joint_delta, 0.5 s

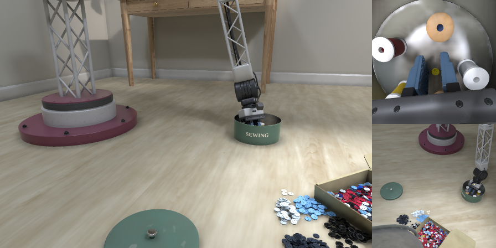R joints -12 77 44 45 -89 23 -35, 856 102 26, 29 -33 -90, -74 -67 0, 21. Camera 964 -983 419, -35 88 -32, 93 36 -2

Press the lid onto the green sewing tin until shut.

R507379532594513488498500
